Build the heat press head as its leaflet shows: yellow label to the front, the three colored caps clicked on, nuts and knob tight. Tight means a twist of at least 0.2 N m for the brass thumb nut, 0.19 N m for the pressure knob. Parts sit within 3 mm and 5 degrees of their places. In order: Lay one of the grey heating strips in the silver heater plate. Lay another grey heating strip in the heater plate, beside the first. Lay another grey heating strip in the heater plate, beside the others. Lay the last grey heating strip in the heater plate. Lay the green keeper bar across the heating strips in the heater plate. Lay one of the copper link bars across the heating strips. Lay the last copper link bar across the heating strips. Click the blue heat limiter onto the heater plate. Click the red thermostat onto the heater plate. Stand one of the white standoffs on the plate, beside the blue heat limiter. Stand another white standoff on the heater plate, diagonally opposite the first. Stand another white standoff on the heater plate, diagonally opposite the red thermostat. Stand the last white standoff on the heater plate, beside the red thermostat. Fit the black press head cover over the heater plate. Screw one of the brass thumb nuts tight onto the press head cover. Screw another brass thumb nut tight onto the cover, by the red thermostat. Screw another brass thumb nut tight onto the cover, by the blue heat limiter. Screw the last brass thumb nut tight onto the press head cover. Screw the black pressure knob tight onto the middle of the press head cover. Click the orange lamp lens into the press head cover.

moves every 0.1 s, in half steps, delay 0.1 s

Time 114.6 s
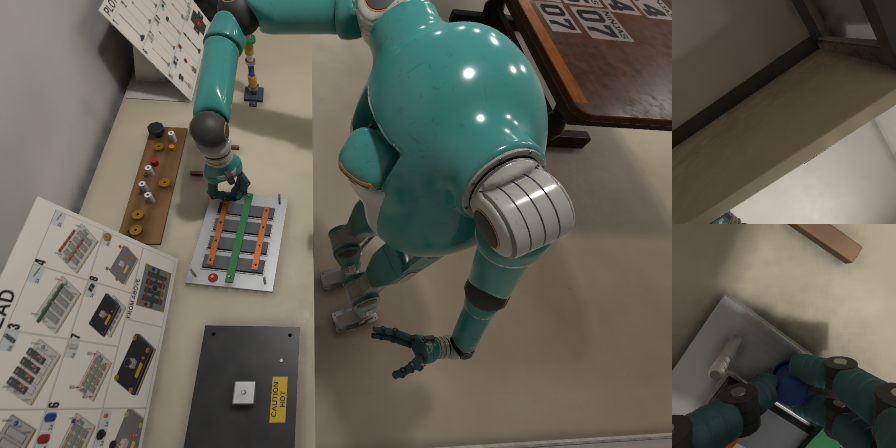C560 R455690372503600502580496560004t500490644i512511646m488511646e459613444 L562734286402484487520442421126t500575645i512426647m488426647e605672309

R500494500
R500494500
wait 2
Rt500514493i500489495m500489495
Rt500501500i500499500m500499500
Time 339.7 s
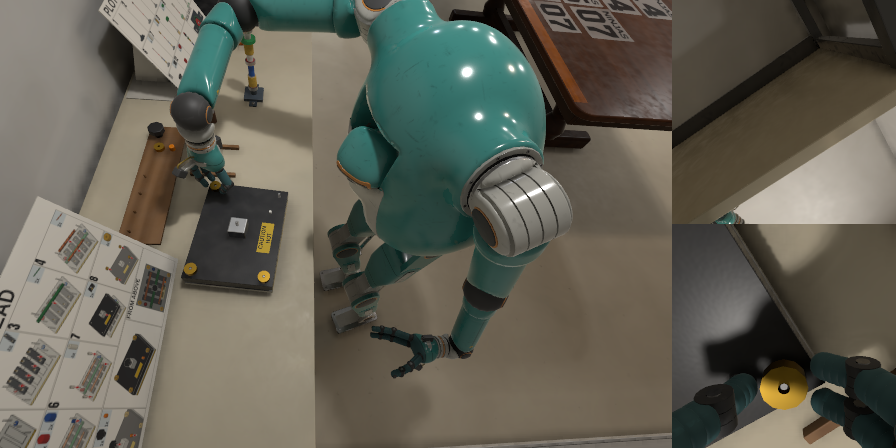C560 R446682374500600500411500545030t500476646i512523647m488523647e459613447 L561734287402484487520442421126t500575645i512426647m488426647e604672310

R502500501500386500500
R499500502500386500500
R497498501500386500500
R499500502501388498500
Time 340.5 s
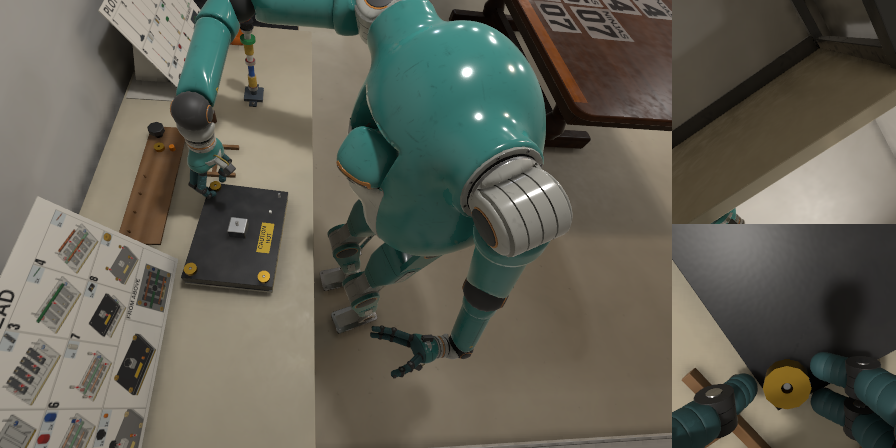C560 R446682374500600500452500412030t500476646i512523647m488523647e457607446 L561734286402484487520442421126t500575645i512426647m488426647e604672310

hold
hold
Rt500505500i500495500m500495500
hold
Rt500505500i500495500m500495500
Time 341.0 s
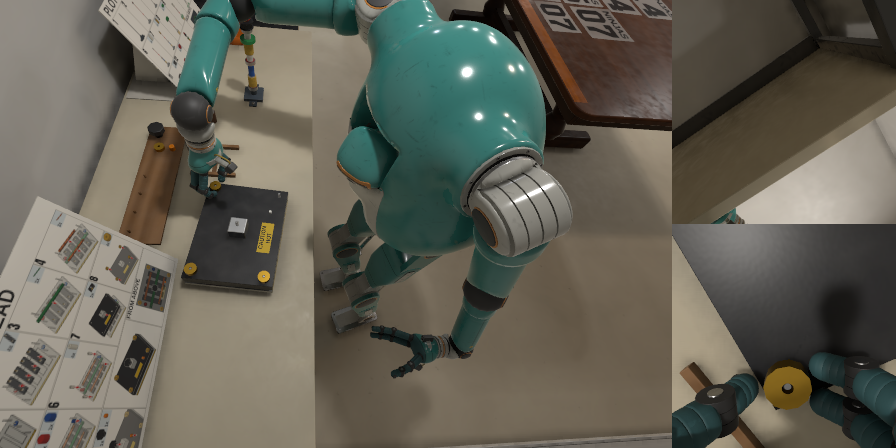C560 R446682374500600500454500411024t500479646i512520647m488520647e457607446 L561734287402484487520442421126t500575645i512426647m488426647e604672310

Rt500503499i500497499m500497499
Rt500509497i500493498m500493498
Rt500507497i500494498m500494498
R500500500500508500500i500494498
R500500500500526500500t500506498
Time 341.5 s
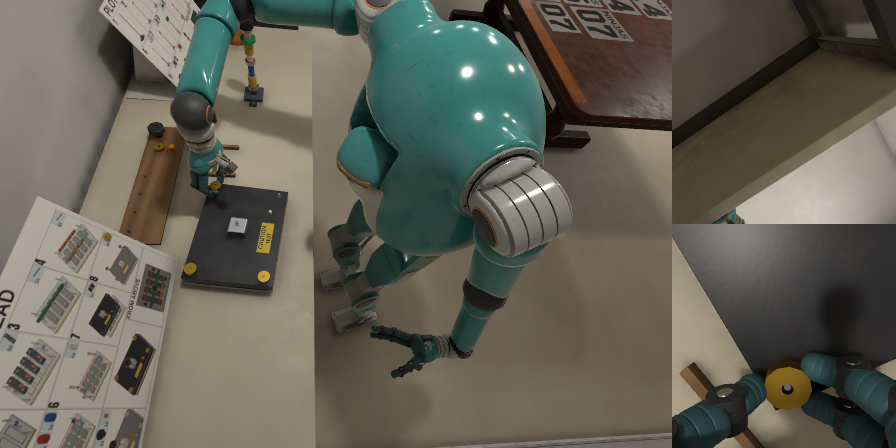C560 R446682374500600500454500411017t500483645i512518646m488517646e457607446 L561734287402484487520442421126t500575645i512426647m488426647e604672310

R500500500500554500500
R500500500500586500500
R500498500500608500500
R500498500500614500500
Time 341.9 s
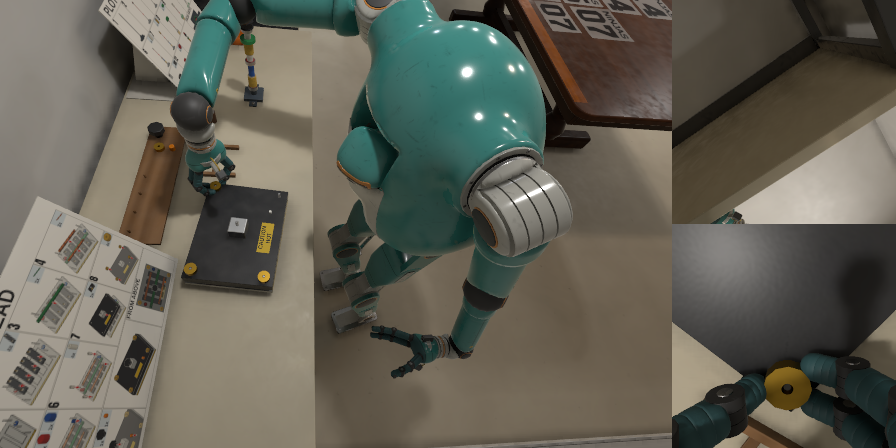C560 R446682374500600500412500453017t500482645i512517646m488516646e458609446 L561734286402484487520442421126t500575645i512426647m488426647e604672310

R500500500499614502500t500508497i500494498m500495498
R500500500499616502500i500493498m500494498
R498498499500616500500t500509497
R497500501500616500500
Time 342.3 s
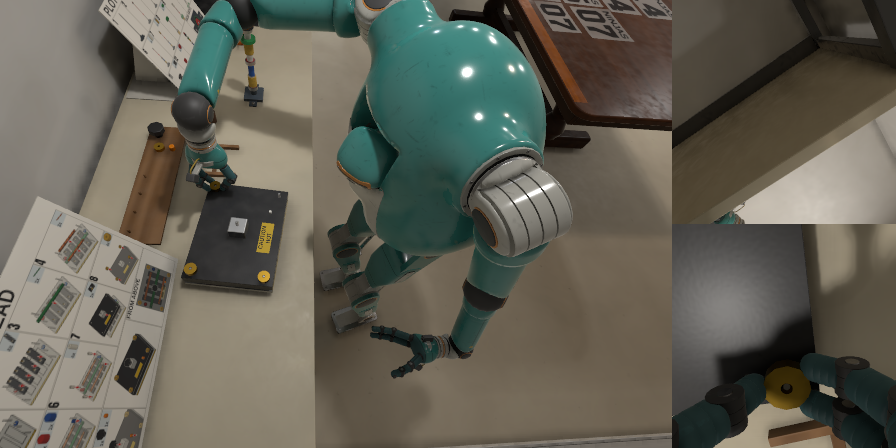C560 R446682373500600499403500526017t500482645i512517646m488516646e458612447 L561734286402484487520442421126t500575645i512426647m488426647e604672310

R499500502502614501500
R499500502502614501500
R499500502500616500500t500508497i500495498m500497499
R499500502500616500500
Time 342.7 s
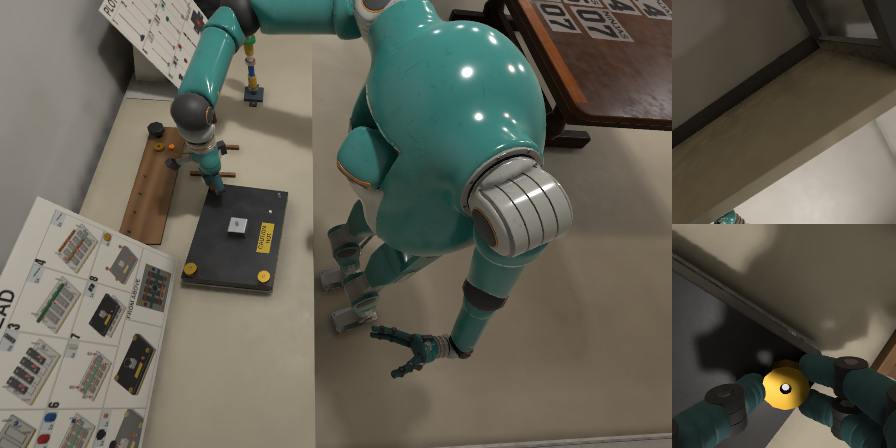C560 R446682373500600500456500590017t500482645i512516646m488515646e459615447 L561734286402484487520442421126t500575645i512426647m488426647e604672310

R499500502502614501500i500496499
R499500502502614501500
R499500502500614500500
R498500504500616500500
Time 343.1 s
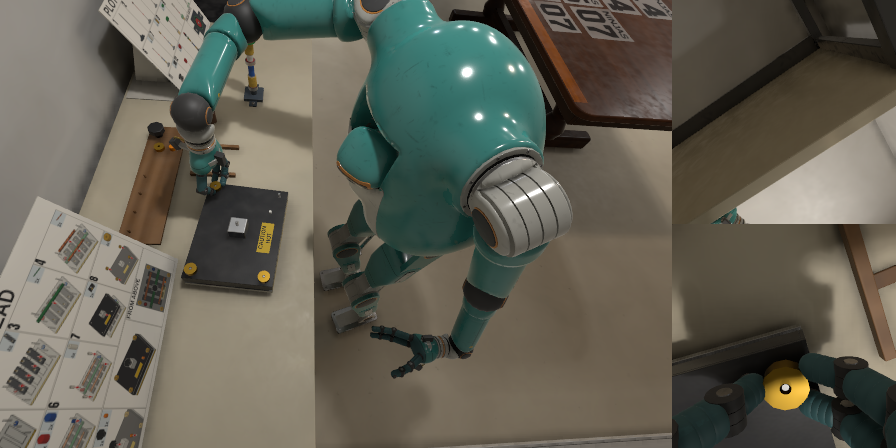C560 R446682373500600500539500592017t500482645i512517646m488515646e461619447 L561734286402484487520442421126t500575645i512426647m488426647e604672310

R498500504502616501500
R501500503502614501500
R501500503500616500500
R501500503500616500500t500507498
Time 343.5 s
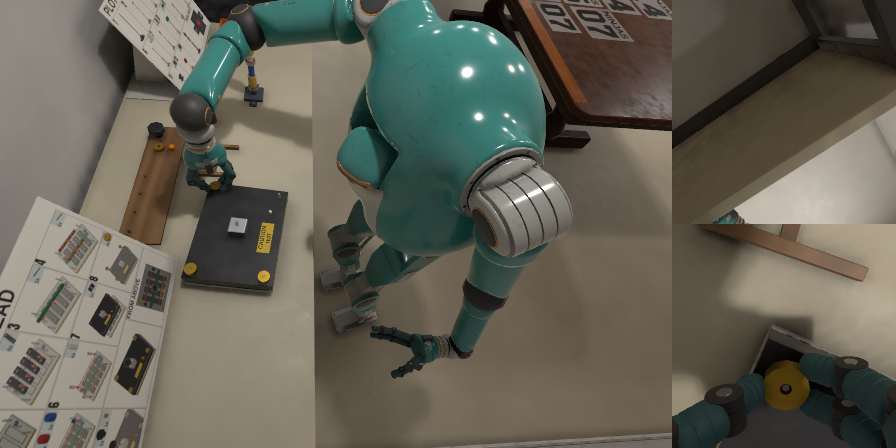C560 R445682373500600500598500519017t500482645i512517646m488516646e463625447 L561734286402484487520442421126t500575645i512426647m488426647e604672310

R501500503500614500500
R501500503500614500500
R503500504500614500500
R502500501500614500500t500506498m500497500
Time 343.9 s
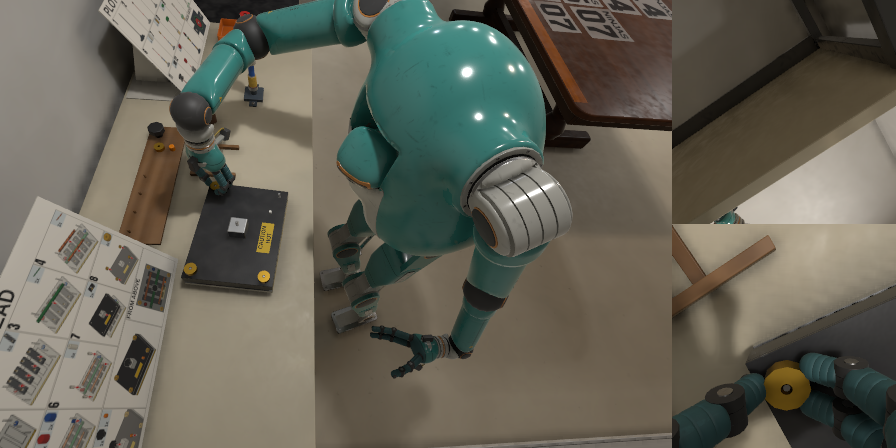C560 R445682374500600499585500447017t500482645i512517646m488516646e464629446 L561734286402484487520442421126t500575645i512426647m488426647e604672310

R502500501501608498500t500505498m500497499
R502498501501594498500i500496498
R502500501500566500500t500504499i500497499m500498499
R502500501502530501500
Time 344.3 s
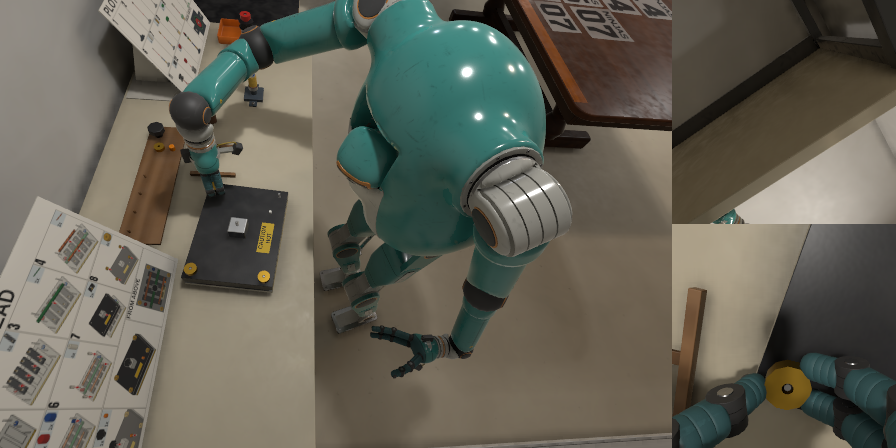C560 R445682374500600500523500403017t500482645i512518646m488517646e467635445 L561734286402484487520442421126t500575645i512426647m488426647e604672310

Ri500496499
R503500499500500500500t500505498m500497499
Rt500504498
hold
R500500500500498500500t500502500i500498500m500499500
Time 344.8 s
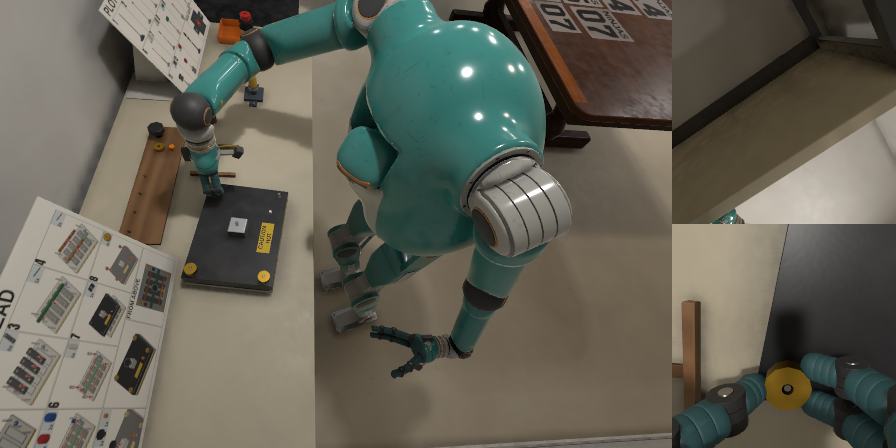C560 R445682374500600500520500402018t500482645i512518647m488517646e467635444 L561734287402484487520442421126t500575645i512426647m488426647e604672310

R500498500500496500500t500500501i500501500m500500501
R502498501500486500500t500499500i500502500m500502500
R502500501500470500500t500497500i500503500m500503500
R500500500500444500500t500496500i500504500m500504500
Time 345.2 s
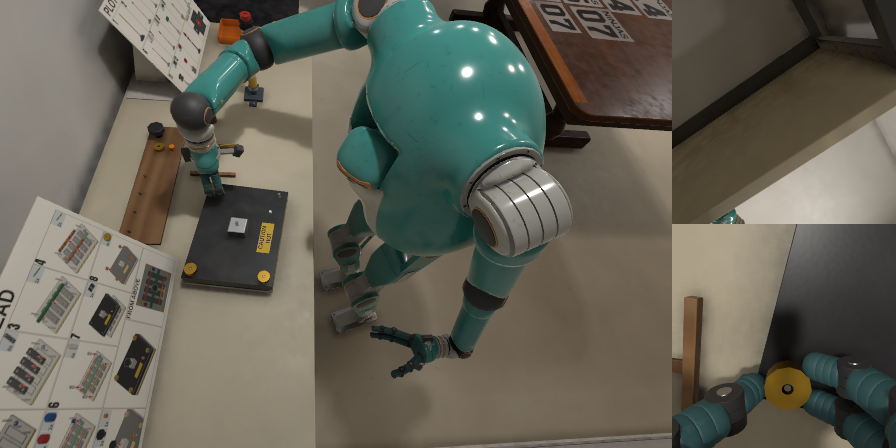C560 R445681374500600500528500404020t500481646i512519647m488518647e467635445 L561734287402484487520442421126t500575645i512426647m488426647e604672310

R498500499500414500500t500496500m500504500
R498500499500394500500
R500500500498388499500
R500500500499388497500t500499500
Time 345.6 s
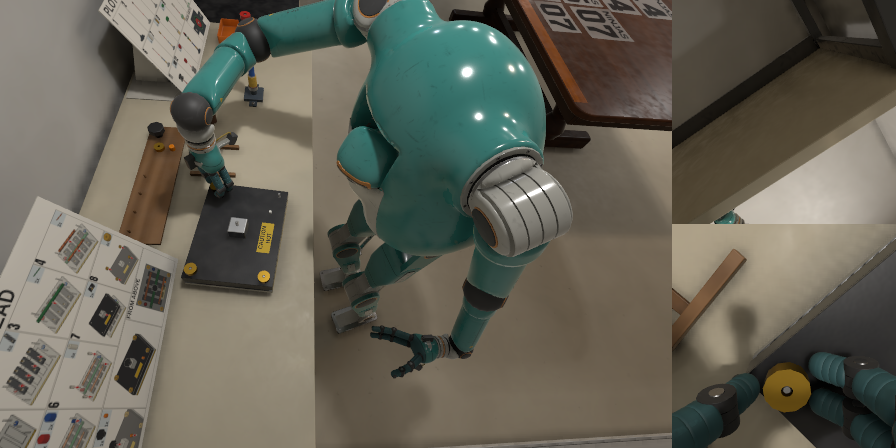C560 R445682374500600500581501441028t500477646i512522647m488522647e465630446 L561734287402484487520442421126t500575645i512426647m488426647e604672310

R500500500500386500500
R499500497500386500500
R499500497500386500500
R500500500500386500500
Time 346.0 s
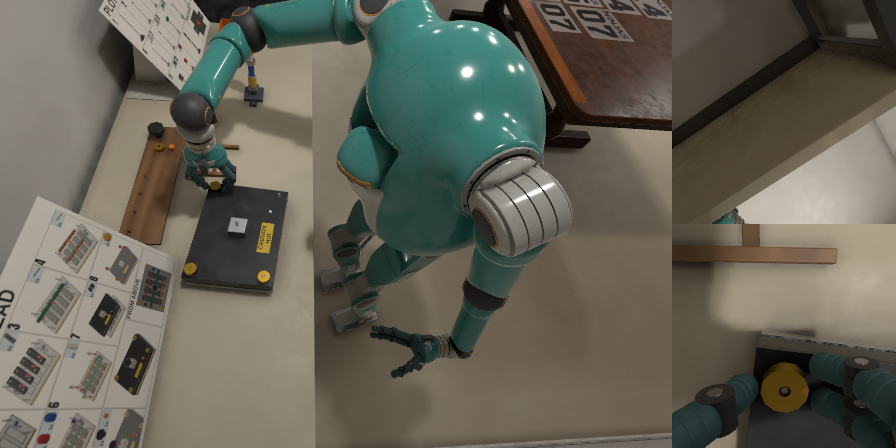C560 R445682373500600500598500522029t500476646i512523647m488523647e463625447 L561734287402484487520442421126t500575645i512426647m488426647e604672310

R500498500500386500500
R502500501500386500500
R500500500498386499500
R500500500499386497500
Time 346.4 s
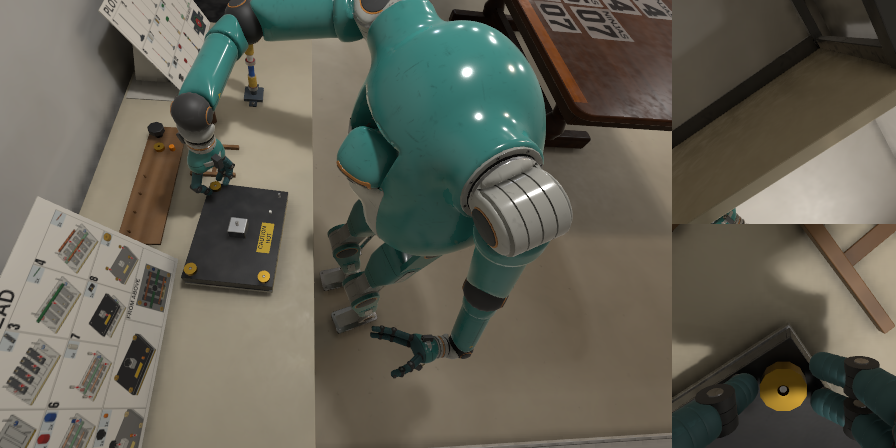C560 R446682374500600500547500588029t500476646i512523647m488523647e461620447 L561734286402484487520442421126t500575645i512426647m488426647e604672310

R501500498500386500500
R502500501500386500500
R500498500500386500500
R500500500500386500500
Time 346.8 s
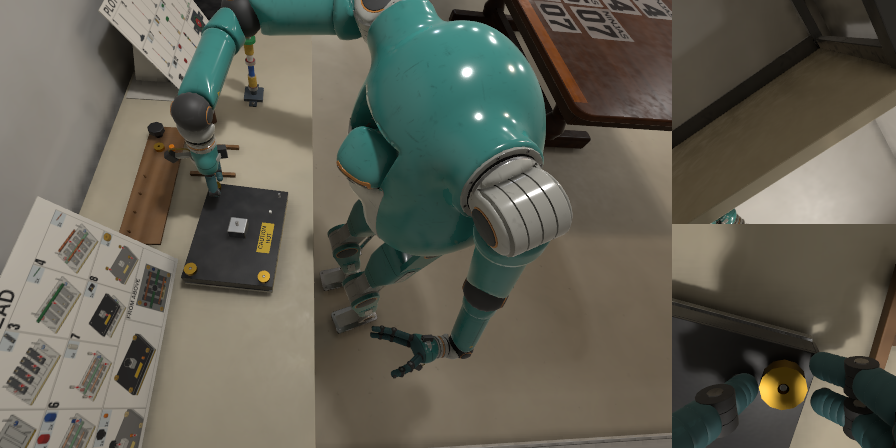C560 R446682374500600500464500593029t500476646i512523647m488523647e460616447 L561734286402484487520442421126t500575645i512426647m488426647e604672310

R502500501500386500500
R502500501500386500500
R500500500501386498500
R500500500499388497500
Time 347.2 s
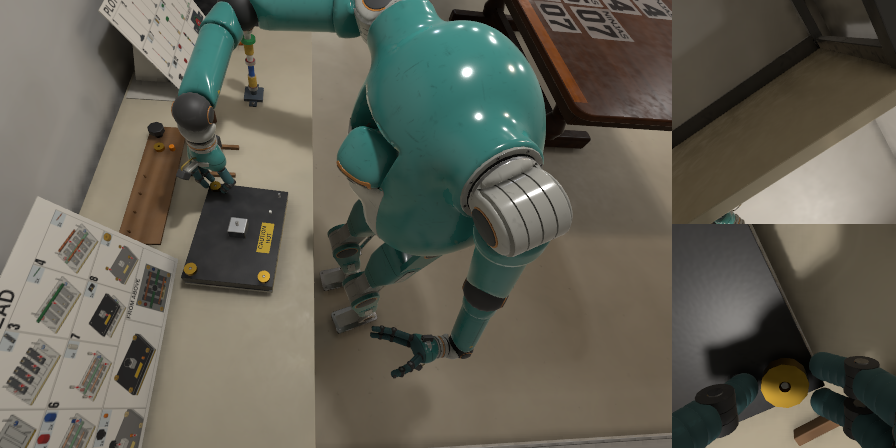C560 R446682374499600500406499535029t500476646i512523647m488523647e459612447 L561734287402484487520442421126t500575645i512426647m488426647e604672310

R499500502498386499500
R499500502500386500500
R499500502500386500500
R500500500500394500500
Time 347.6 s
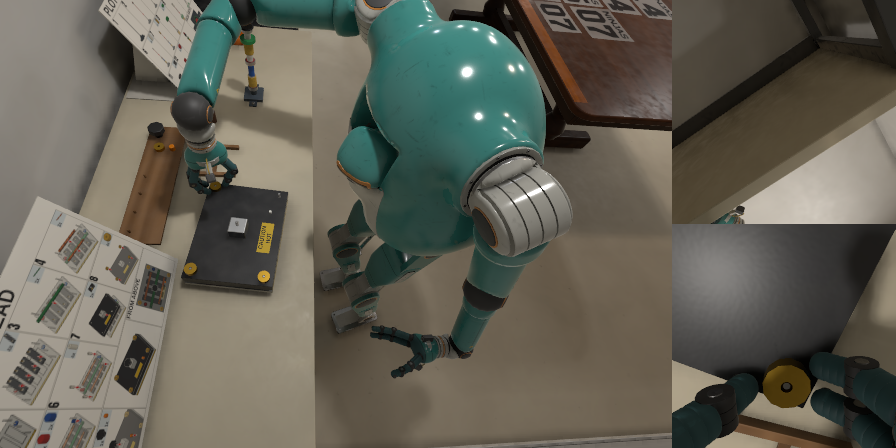C560 R446682374500600500417500444029t500476646i512523647m488523647e458609447 L561734287402484487520442421126t500575645i512426647m488426647e604672310

R499500502500406500500
R500500500500434500500
R500500500500470500500
hold
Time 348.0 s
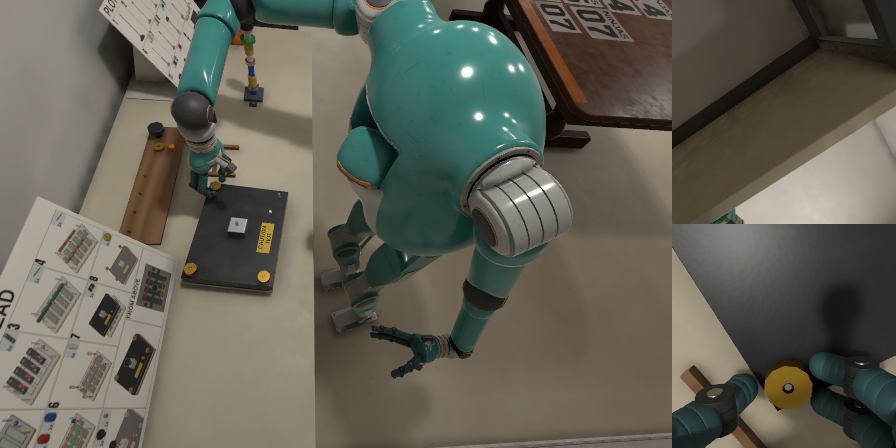C560 R446682374500600500453500412029t500476646i512523647m488523647e457607446 L561734287402484487520442421126t500575645i512426647m488426647e604672310

hold
Rt500505500i500495500m500496500
Ri500494500m500495500
Rt500506500m500495500
Rt500506500i500494500m500495500
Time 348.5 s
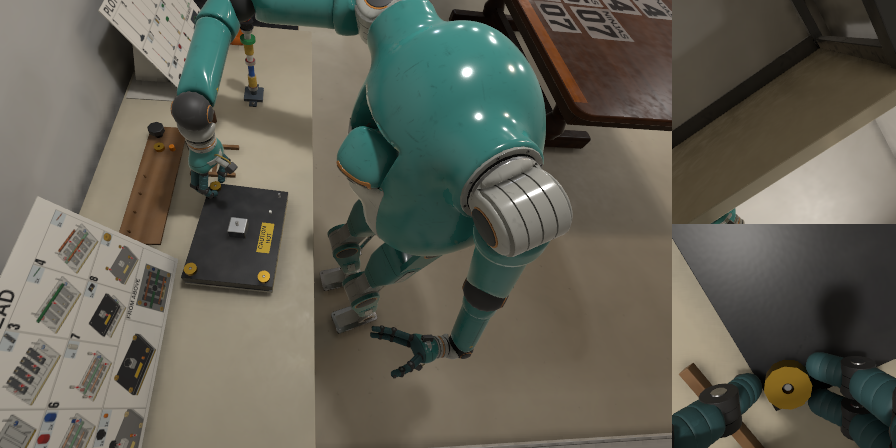C560 R446682374500600500454500411023t500480646i512520647m488520647e457607446 L561734287402484487520442421126t500575645i512426647m488426647e604672310

Rt500506500i500499500m500495500
Rt500500499m500498500
Rt500511495i500490496m500492497
Rt500521490i500482493m500485494
R500500500500502500500i500482493m500484493
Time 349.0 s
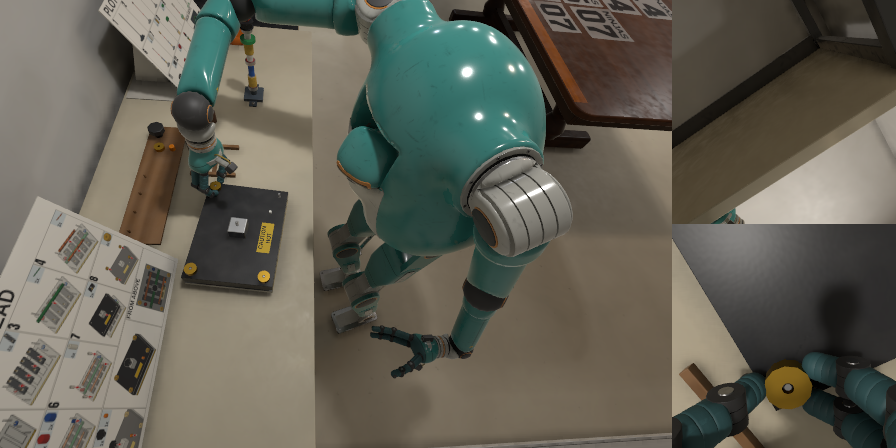C560 R446682374500600500454500411018t500483646i512518647m488517647e457607446 L561734287402484487520442421126t500575645i512426647m488426647e604672310

R500500500500516500500
R500500500500538500500
R500500500500570500500
R500500500500594500500
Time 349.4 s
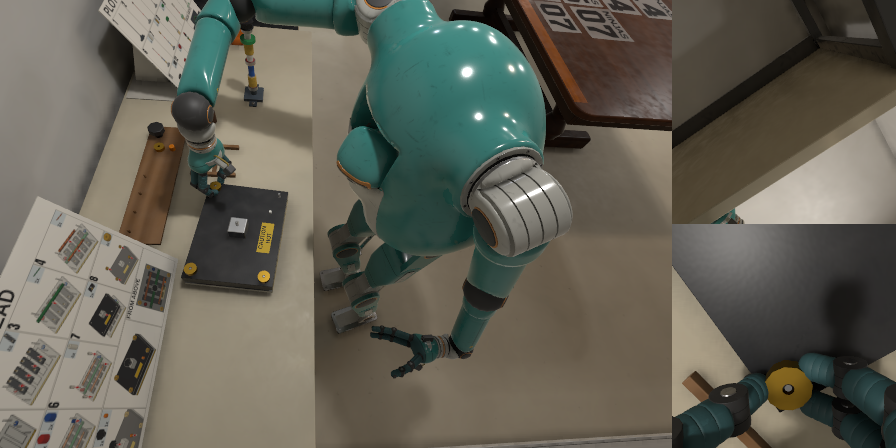C560 R446682374500600500442500419015t500484645i512517647m488516646e458608447 L561734286402484487520442421126t500575645i512426647m488426647e604672310

R500500500500606500500
R500500500500610500500
R498500499500610500500
R498500499502610501500t500521490i500483493m500485494
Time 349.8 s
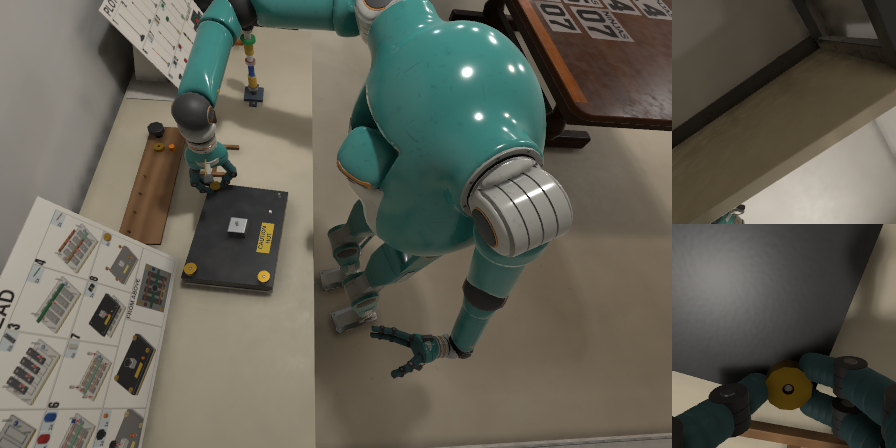C560 R446682374500600500400500490015t500484645i512517647m488516646e458611447 L561734286402484487520442421126t500575645i512426647m488426647e604672310

R497500501502610501500t500524488i500481492m500483493
R497500501500610500500t500526486i500479491m500481492
R499500502500610500500t500527485i500478490m500480491
R499500502502610501500
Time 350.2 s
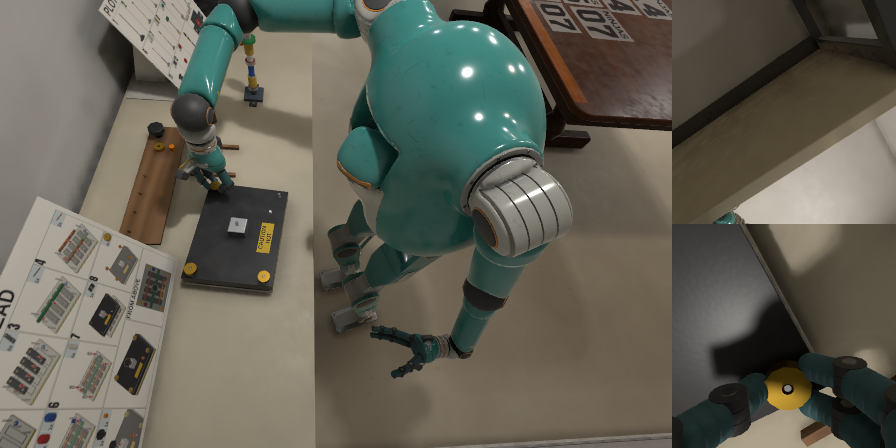C560 R446682373500600500425500566014t500484645i512516646m488515646e459615447 L561734286402484487520442421126t500575645i512426647m488426647e604672310

R498500504502610501500
R498500504500610500500
R498500504500610500500
R498500504502608501500
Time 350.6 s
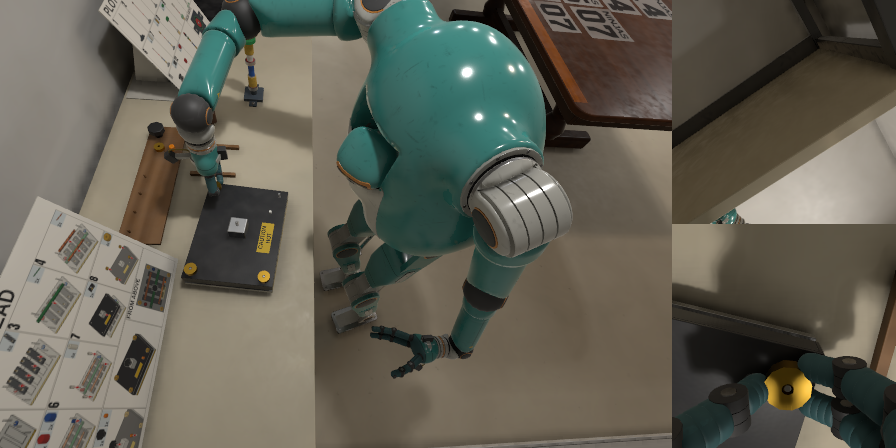C560 R446682373500600499497501600014t500484645i512516646m488515646e460618447 L561734286402484487520442421126t500575645i512426647m488426647e604672310

R500500504502610501500
R500500504500610500500
R500500504500610500500
R500500504503608499500
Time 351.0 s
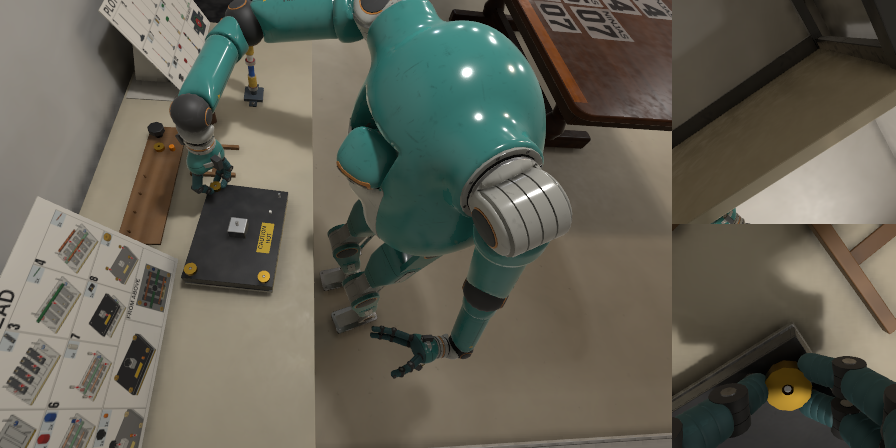C560 R445682373500600499571501570014t500484645i512516646m488515646e462622447 L561734286402484487520442421126t500575645i512426647m488426647e604672310

R502500505503610499500
R503500504500610500500
R503500504500610500500
R503500504500610500500
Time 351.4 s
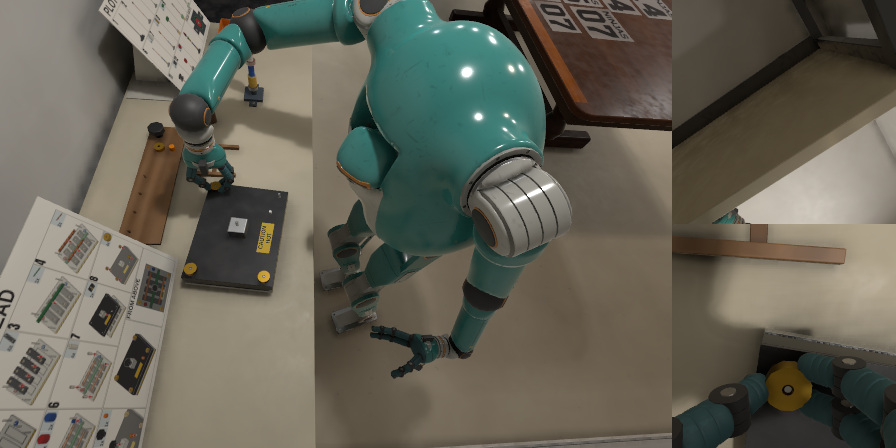C560 R445682373500600500600500506014t500484645i512516646m488515646e463626446 L561734286402484487520442421126t500575645i512426647m488426647e604672310

R504500502500610500500
R504500502500608500500
R504500502500596500500
R503500499500578500500
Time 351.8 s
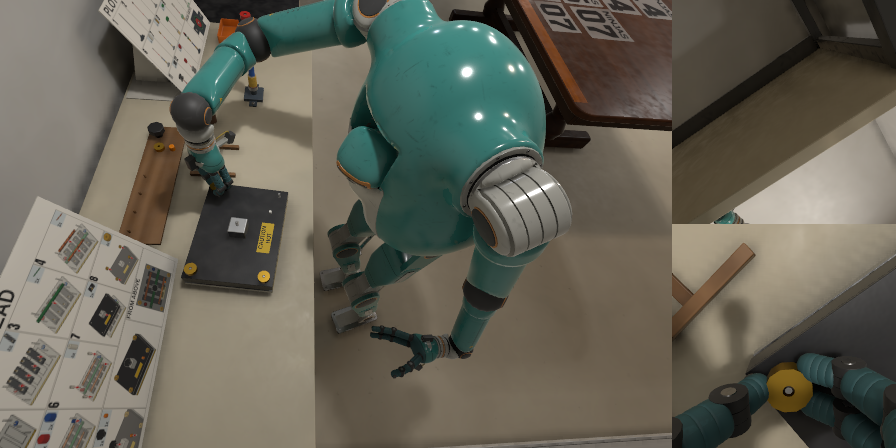C560 R445682374500600500573500432014t500484645i512515646m488517646e466631446 L561734287402484487520442421126t500575645i512426647m488426647e604672310

R501500498500548500500
Rt500527486i500480491m500477490
Ri500482493m500476490
hold
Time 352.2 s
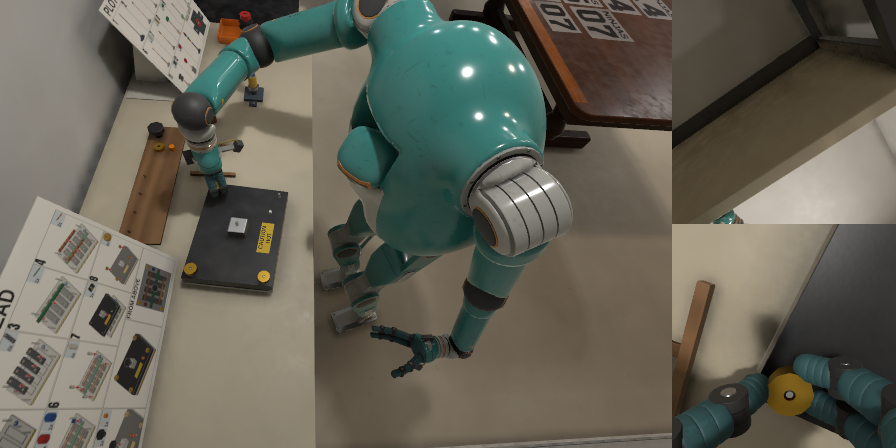C560 R446682374500600500544500410014t500484645i512513646m488518646e467634446 L562734287402484487520442421126t500575645i512426647m488426647e604672310

R497500496500502500500
R497500496500508500500
R497500496500516500500
R496500495500528500500
